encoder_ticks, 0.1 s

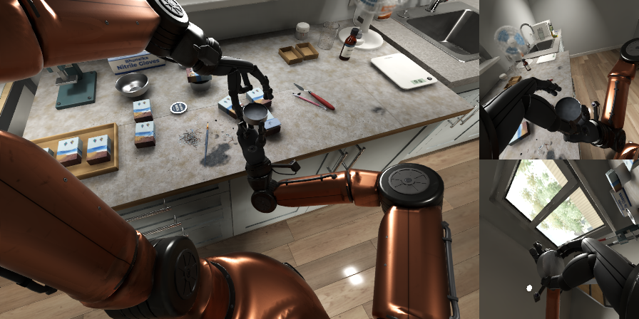R joints 2 84 39 111 -69 -95 136, 380 169 219, 0 0 100, 57 82 0, 46, tips 12 9 105, 20 68 105, 5 68 105, -9 36 47. L joints 28 -6 15 115 34 53 -42, 382 173 251, -18 -51 -84, -94 34 0, 72, tips 13 2 104, 20 -82 105, 5 -82 105, -9 -34 55. Torso joints 90. Camera 44 33 568, 51 26 -82, 46 -89 0
2072,3009,2494,3313,1268,968,3600,46,12,9,105,20,68,105,5,68,105,-9,36,47,2361,1978,2223,3360,2432,2655,1574,72,13,2,104,20,-82,105,5,-82,105,-9,-34,55,90

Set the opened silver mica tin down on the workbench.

2072,3009,2494,3313,1268,968,3600,31,14,27,102,18,59,104,6,60,104,-9,36,47,2361,1987,2217,3384,2445,2631,1547,52,13,-9,104,20,-71,105,5,-70,105,-9,-34,56,90
